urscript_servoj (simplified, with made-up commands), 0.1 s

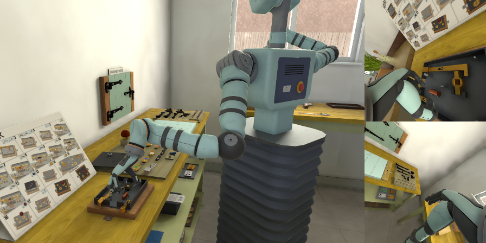R joints -13 98 42 114 122 -94 55, 365 -424 416, 0 0 -100, 100 0 0, 81, tips 13 -10 103, 18 89 104, 3 90 105. L joints -32 28 43 107 44 -109 86, 50 652 43, -23 -8 -97, 6 -100 7, 20, tips 13 -16 90, 14 -62 91, 5 -36 62. Torso joints 390. Base. Camera -632 953 478, 77 -59 -27, -60 -80 2
right: servoj([-0.2305, 1.7114, 0.7254, 1.9934, 2.1247, -1.6375, 0.9574])
right: rq_move(0)
right: set_thumb([0.013, -0.010, 0.103])
right: set_index([0.018, 0.089, 0.104])
right: set_middle([0.003, 0.090, 0.105])
left: servoj([-0.5658, 0.4907, 0.7587, 1.8750, 0.7688, -1.9016, 1.5015])
left: rq_move(191)
left: set_thumb([0.013, -0.016, 0.090])
left: set_index([0.014, -0.062, 0.091])
left: set_middle([0.005, -0.036, 0.062])
set_torso([0.390])
set_base([0.000, 0.000, 0.0000])

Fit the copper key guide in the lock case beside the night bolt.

left: servoj([-0.4055, 0.4643, 0.7905, 1.7928, 0.7296, -2.1855, 1.7067])
left: set_index([0.013, -0.062, 0.091])
set_base([0.000, 0.000, -0.0001])
